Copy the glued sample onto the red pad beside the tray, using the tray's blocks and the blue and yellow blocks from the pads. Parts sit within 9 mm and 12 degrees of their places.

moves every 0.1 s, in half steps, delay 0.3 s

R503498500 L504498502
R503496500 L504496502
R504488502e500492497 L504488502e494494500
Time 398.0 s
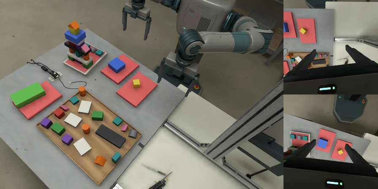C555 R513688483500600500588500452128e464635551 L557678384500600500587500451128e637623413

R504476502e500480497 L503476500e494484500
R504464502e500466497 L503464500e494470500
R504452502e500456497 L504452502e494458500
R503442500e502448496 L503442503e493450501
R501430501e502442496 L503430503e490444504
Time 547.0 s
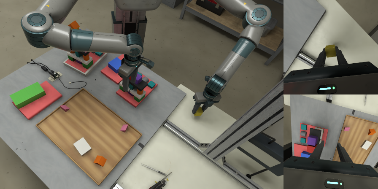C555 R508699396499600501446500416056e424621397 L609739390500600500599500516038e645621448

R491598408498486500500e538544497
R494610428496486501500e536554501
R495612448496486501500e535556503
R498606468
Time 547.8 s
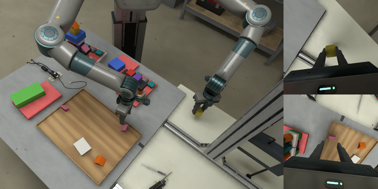C555 R506726365499600501460500408056e432634397 L609739390500600500599500516038e645621448

hold
R500504502
hold
hold
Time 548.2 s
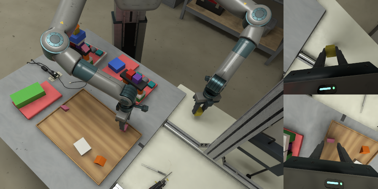C555 R506737364500600500462500408056e434640398 L609739390500600500599500516038e645621448

R500514502
R500530502
R500546502
R500550502
R498546502
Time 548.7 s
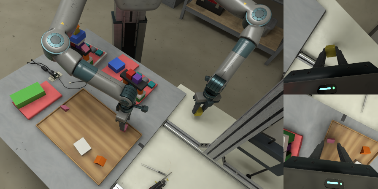C555 R506738364500600500462500408056e434640399 L609739390500600500599500516038e645621448

R500534502
R500520502
hold
R498502502
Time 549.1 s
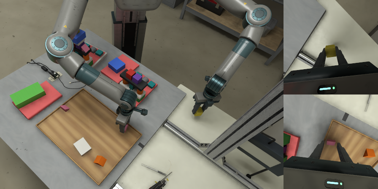C555 R506745364500600500462500408056e436645400 L609739390500600500599500516038e645621448

R498498500500500500460
R498498500500500500460
R498498502500500500460
R500498502500500500490
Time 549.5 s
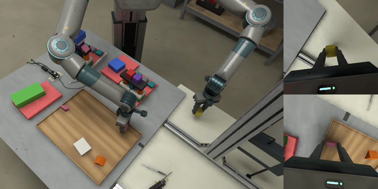C555 R507748364500600500462500408056e437646400 L609739390500600500599500516038e645621448

R498498502500500500490
R498498502500500500490
R498494502
R498482502
R500464502
R500440502
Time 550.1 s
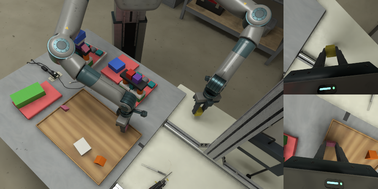C555 R506748364500600500462500408038e437646400 L609739390500600500599500516038e645621448

R499420506
R498400514500504500500
R496386529500508500500
R496380547500510500500
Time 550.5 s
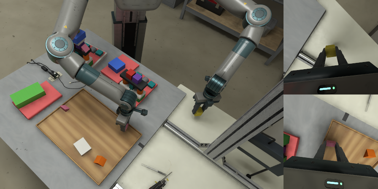C555 R507744364500600500462500408038e436644399 L609739390500600500599500516038e645621448

R495380565500512500500e461436495
R495386583502512500500e463438497
R493396600502514502500
R493410612502514502500
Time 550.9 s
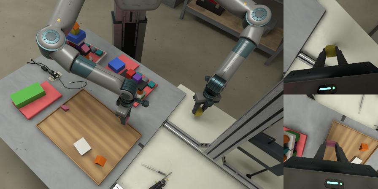C555 R506727367500600499459499409038e430635398 L609739390500600500599500516038e645621448

R494420620502514502500
R493432626502514500500
R492440632502514500500
R492446636502514500500
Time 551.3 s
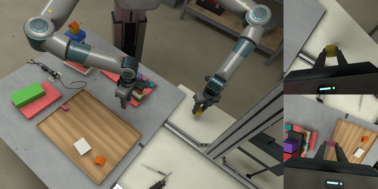C555 R506710382500600499452499412038e423626398 L609739390500600500599500516038e645621448

R493452638502514502500e505486495
R492460636502514502500e519490493
R494470630502514502500e525494491
R494486616e527502490
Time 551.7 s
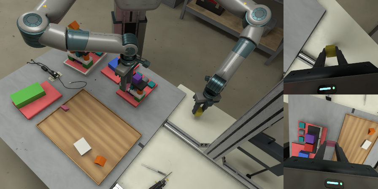C555 R505700402501600499446499416038e420622399 L609739390500600500599500516038e645621448

R495500600502508500500
R496516571
R496526545502502500500
R497522523
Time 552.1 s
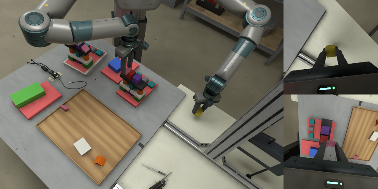C555 R504694422500600499440499420038e423621397 L609739390500600500599500516038e645621448

hold
hold
R501500504
hold
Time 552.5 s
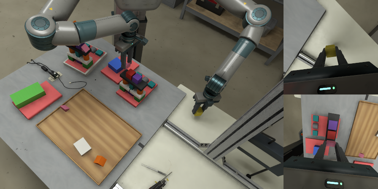C555 R503698431500600500438500421038e426624397 L609739390500600500599500516038e645621448

hold
R498520502
R498540502
R497560505
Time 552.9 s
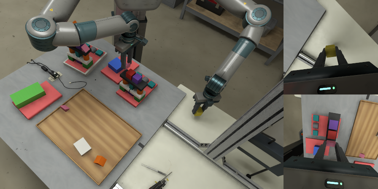C555 R503698432500600500438500421038e427625397 L609739390500600500599500516038e645621448

R498562502
R498552502
R500536502
R500520502
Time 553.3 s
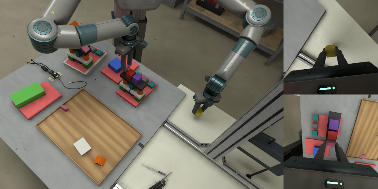C555 R503702432500600500438500421038e426629398 L609739390500600500599500516038e645621448

R500510502
hold
R498502502500500500515
hold
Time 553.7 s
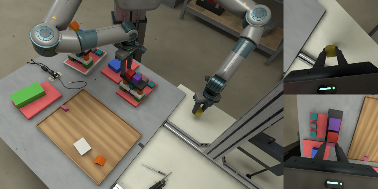C555 R503710432500600500438500421038e426634399 L609739390500600500599500516038e645621448

hold
hold
R498496502
R498480502
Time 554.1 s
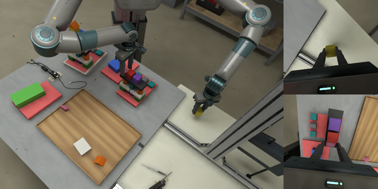C555 R503711432500600500438500421053e426635399 L609739390500600500599500516038e645621448

R498462502e499468492
R494436499
R485424494500498500500
R455438480500490500500
R424468464500476500500
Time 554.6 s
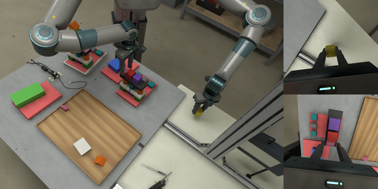C555 R503708432500600500438500421053e426633399 L609739390500600500599500516038e645621448

R407498456500464500500
R405516456500454500500
R411526458500450502500e400488548
R416532459500448502503e408488549
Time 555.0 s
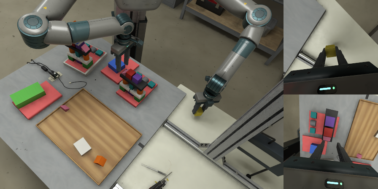C555 R496699428500600500444500417053e419625399 L609740390500600500599500516038e645621448

R420534461500448502500e414486548
R420536462500448500500
R420536461500448500500
R418538463500448500500
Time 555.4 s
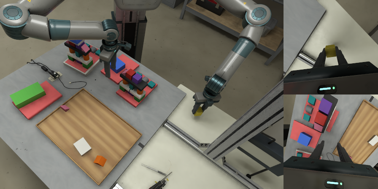C555 R482704421500600500469500405056e401623407 L609739390500600500599500516038e645621448

R420538462498448500500
R420538462498446500500
R422536460498446500500
R420536463500446500500
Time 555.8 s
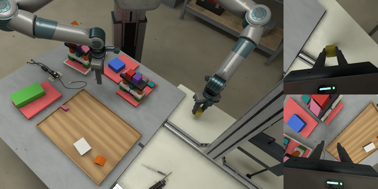C555 R469710414500600501498501400056e388622416 L609739390500600500599500516038e645621448

R420538463500448500500e459494542
R420538462500448500500e467494537
R422538462498448500500e468494535
R422538462498448500500e472496532
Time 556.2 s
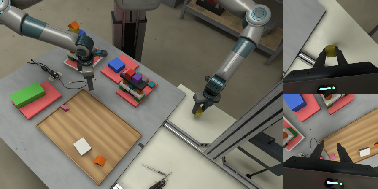C555 R456716408500600500527500404056e378621424 L609739390500600500599500516038e645621448

R422538462498448500500
R422538462498448500500
R422540462500448500500
R424542464500450500500
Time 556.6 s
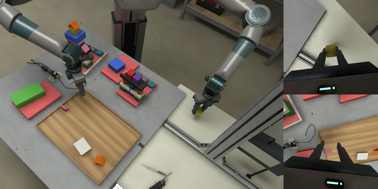C555 R443723401500600500554500416056e372620431 L609739390500600500599500516038e645621448

R426544464498458502500
R431544467498468500500
R444540473498480500500
R457534482
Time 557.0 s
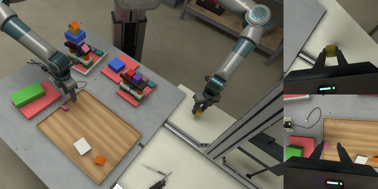C555 R432729396501600501573500432056e369621436 L609739390500600500599500516038e645621448

R477522491
R489510495
hold
hold
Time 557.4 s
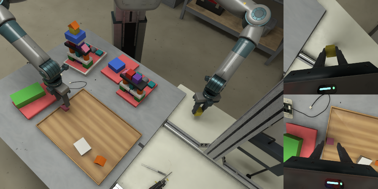C555 R422737390501600500582500443056e368622437 L609739390500600500599500516038e645621448

hold
hold
hold
R502498502
R504498501
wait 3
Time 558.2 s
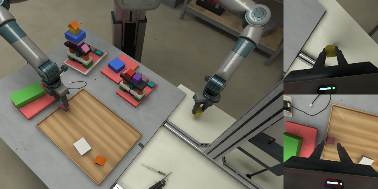C555 R421737390500600500583500444056e368623437 L609739390500600500599500516038e645621448

R501512504500500502500
R499528506e512506484
R499544506
R501550504
R500544502
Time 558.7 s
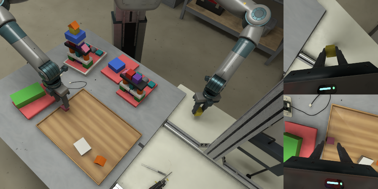C555 R421738390500600500583500444056e368623437 L609739390500600500599500516038e645621448

R500534502
R500518502
hold
hold
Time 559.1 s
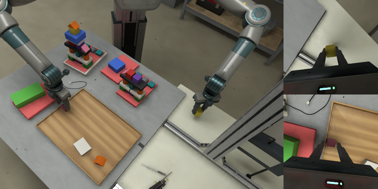C555 R421746390500600500583501444056e370625434 L609739390500600500599500516038e645621448

R502498502500500500460
R502498502500500500460
R500498502500500500460
R500498502500500500490
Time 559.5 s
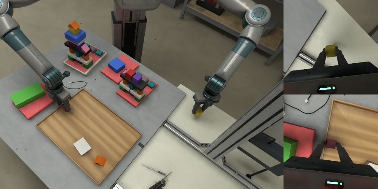C555 R421748390500600500583500444056e371627434 L609739390500600500599500516038e645621448

R500498502498500500490
R500498502498500500490
R501496504
R500482502500500500500
R502464502
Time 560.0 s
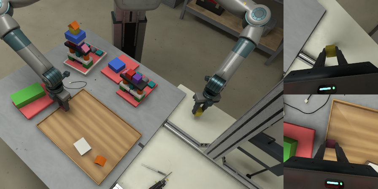C555 R421748390500600500583500444038e371627434 L609739390500600500599500516038e645621448

R502438502
R506418503
R530406510500506500500
R559404516502514500500
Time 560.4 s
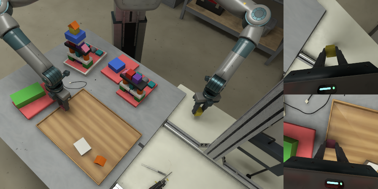C555 R421746390500600500583500444038e370626434 L609739390500600500599500516038e645621448

R582414521502528500500e519478473
R596426521502538500500
R598440523500546500500
R600446525500550500500
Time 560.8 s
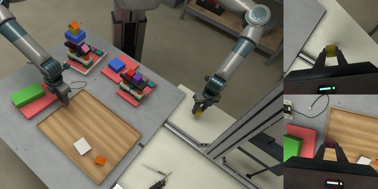C555 R423735391500600499582500442038e368621437 L609739390500600500599500516038e645621448

R598452525500550500500
R600454525500550500500
R600456525500550500500e556494440
R600458525500550500500
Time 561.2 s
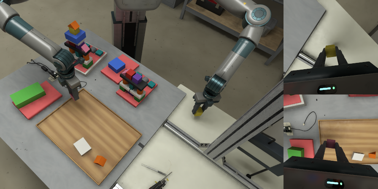C555 R440722394500600500565500424038e372619431 L609739390500600500599500516038e645621448

R602458524500550500500
R600460525500550500500
R601460527500550500500
R601460527500550498500
